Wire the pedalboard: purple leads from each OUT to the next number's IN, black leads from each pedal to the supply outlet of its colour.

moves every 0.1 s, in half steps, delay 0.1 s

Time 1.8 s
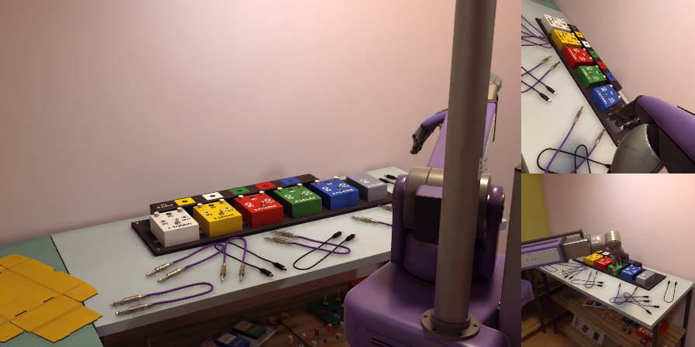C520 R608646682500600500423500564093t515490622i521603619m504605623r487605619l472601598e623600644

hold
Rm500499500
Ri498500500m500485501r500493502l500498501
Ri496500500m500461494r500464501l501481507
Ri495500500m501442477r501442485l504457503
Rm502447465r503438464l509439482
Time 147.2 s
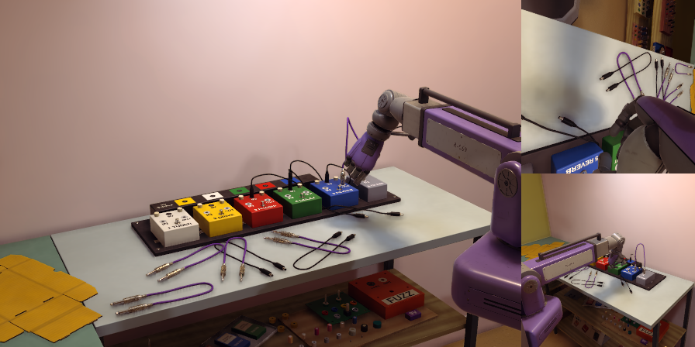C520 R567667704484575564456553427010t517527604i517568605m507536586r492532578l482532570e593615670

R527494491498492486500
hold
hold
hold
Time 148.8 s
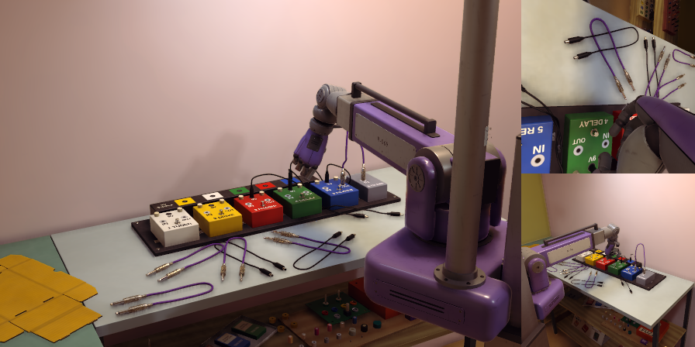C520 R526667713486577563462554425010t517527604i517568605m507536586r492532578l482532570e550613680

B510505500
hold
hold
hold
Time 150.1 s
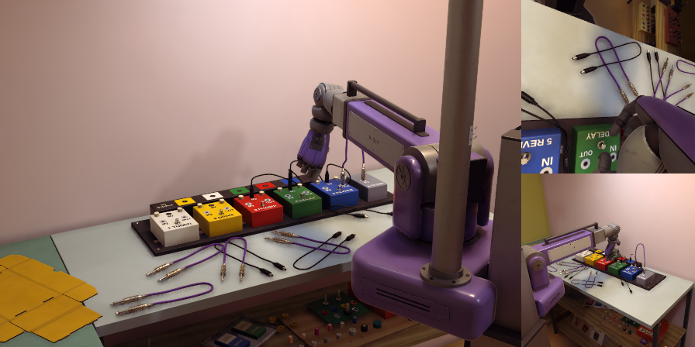C520 R538668708496584554473551418010t517527604i517568605m507536586r492532578l482532570e553613681

R598510468478492467500
R597514473478492467500
R593524488476492468500
R586534505476492468500
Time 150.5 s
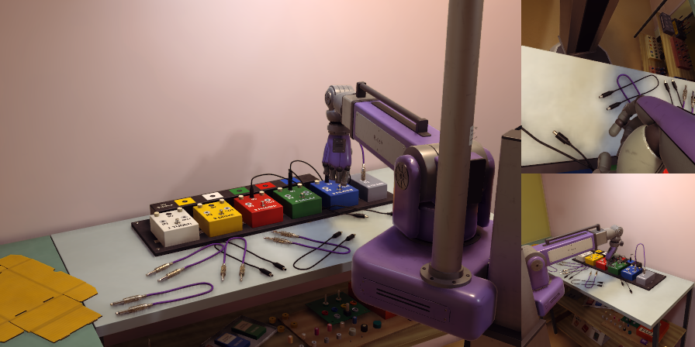C520 R555671702509590543487543411010t517527604i517568605m507536586r492532578l482532570e558615682

R579550521478492465500
R572562530478492465500
R567568533478494467500
R562568532478494469500
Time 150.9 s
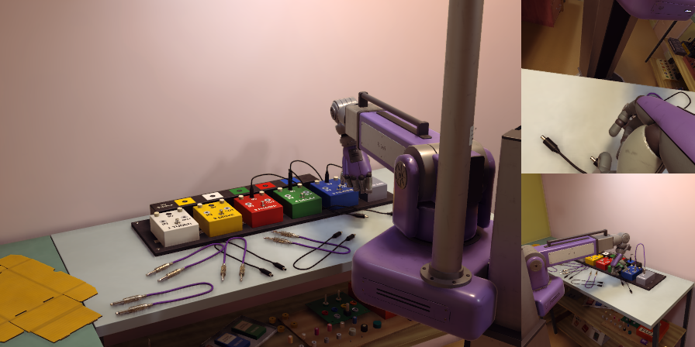C520 R572680705527592530500531405010t517527604i517568605m507536586r492532578l482532570e560625692

R552560527483494475500
R538544520488494480500
R522526510494496487500
R509510503497498494500
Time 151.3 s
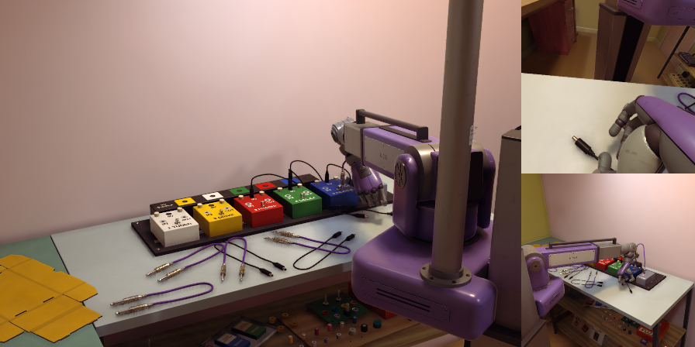C520 R584693710543588519509517402010t517527604i517568605m507536586r492532578l482532570e561642704

R502500500
hold
hold
R514512501494500499500
R527524503486500500500
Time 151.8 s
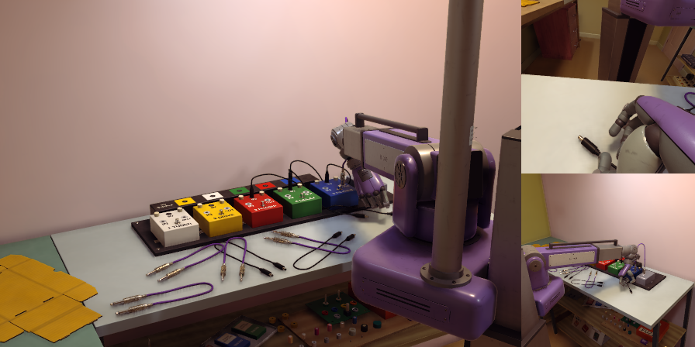C520 R584693710544588519510516402010t517527604i517568605m507536586r492532578l482532570e562643704

R529534505486500500500
R521534502492498499500
R510532500
R506528499
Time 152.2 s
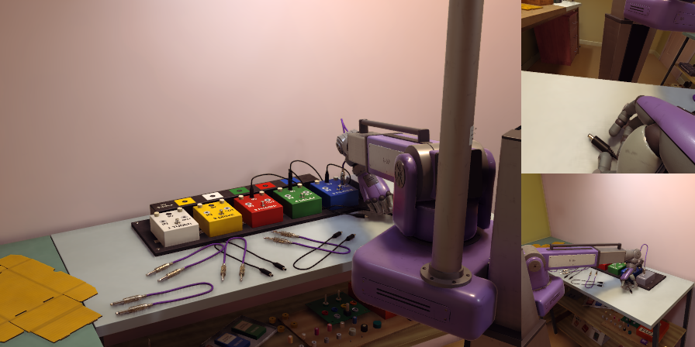C520 R589700711544589512511508401010t517527604i517568605m507536586r492532578l482532570e565650708

hold
R502506502500500500500
Rt500503500i500498501
Rt500505500i500497501
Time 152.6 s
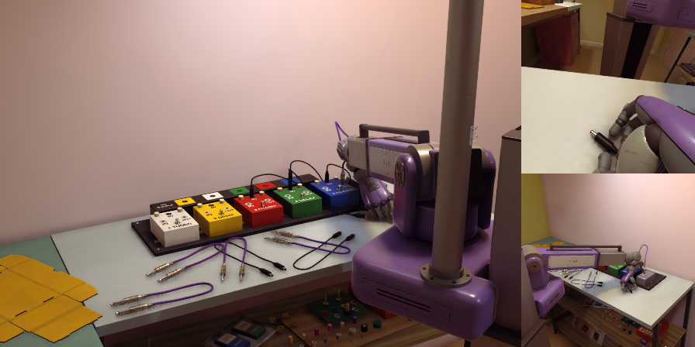C520 R590702711544589512511508401009t517527604i518566604m507536586r492532578l482532570e565652708

Ri500497501
R500504502t500504500i500497501
Ri500497501
Rt500502500i500497501
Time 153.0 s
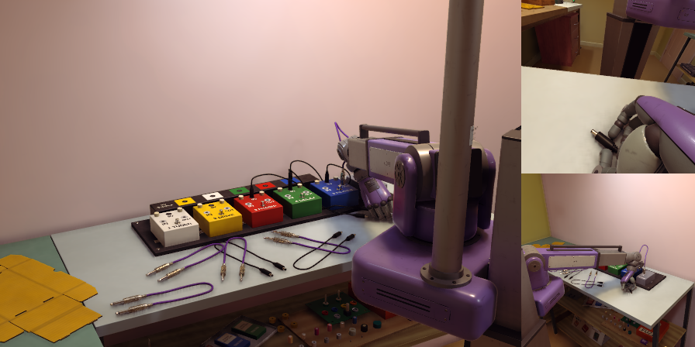C520 R590703711544589512511508401002t517532604i518562603m507536586r492532578l482532570e565652708

Rt500502500i500497500
Rt500503500i500501501
Rt500501499i500499500r500499499
Rt500502498i500497499m500498496r500499496l501499497
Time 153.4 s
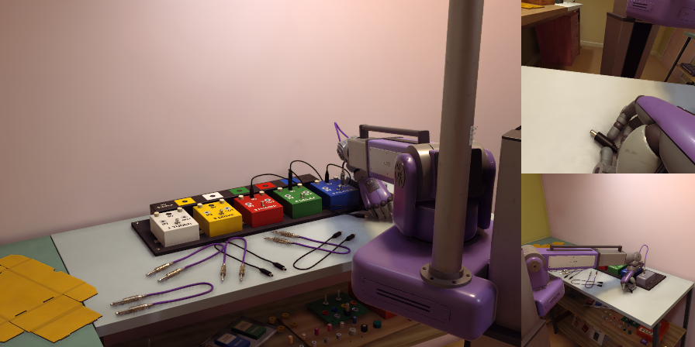C520 R590703711544589512511508401000t518534604i519559603m507536587r492532578l482532570e565652708

hold
Rt500503499i500496499m500498496r500499496l502499496
Rt500503499m500498496r500499496l502500496
Rm500498496r500499496l501500496
